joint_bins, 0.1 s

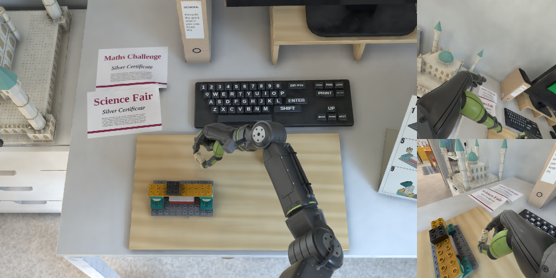R joints 44 26 -43 62 89 -62 -17, 542 -92 80, -35 47 -81, 80 60 0, 14, tips 15 26 124, 15 68 125, 7 44 67, -10 40 59, -21 41 54. L joints 11 53 19 115 76 -61 67, 498 328 391, 40 -83 -38, -89 -45 6, 96, tips 15 12 123, 21 -106 124, 4 -106 125, -13 -107 122, -28 -104 102. Torso joints 429. Base. Camera 5 -183 1395, 41 5 -91, 2 -100 -5

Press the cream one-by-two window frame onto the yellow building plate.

120 139 128 155 115 139 159 0 128 128 128 128 128 128 128 128 128 128 128 128 128 128 128 128 128 128 128 128 128 128 255 128 128 128 128 128 128 128 128 128 128 128 128 128 128 128 128 128 128 128
